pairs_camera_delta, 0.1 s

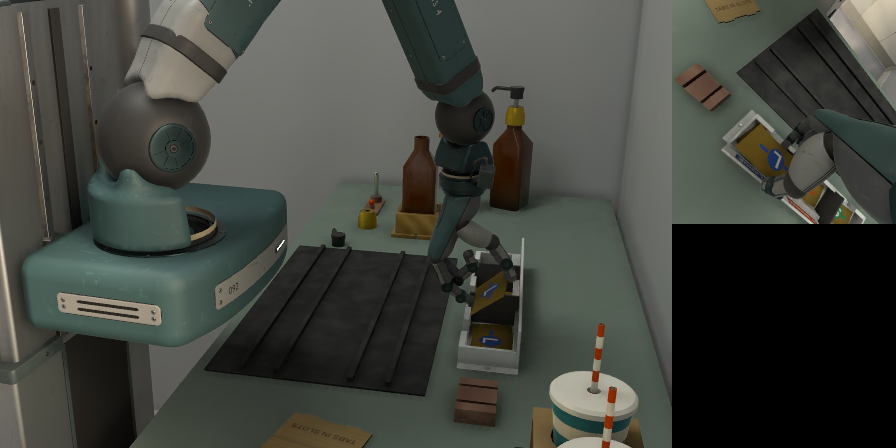R 206 85 1110, 62 76 16, -76 54 37, 32, tips 15 13 124, 15 77 125, 7 43 69. Base. Camera 526, 0 -95 -33

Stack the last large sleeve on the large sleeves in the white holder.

position x=-1 y=+5 z=+2 rotation rx=+0.2 ry=+0.1 rz=-0.2 grip=-15 thumb thumb_x=+0 thumb_y=+4 thumb_z=+0 index index_x=+0 index_y=-4 index_z=+0 middle middle_x=+0 middle_y=+0 middle_z=+0 | base forward=+0 left=+0 turn_left=+0.0
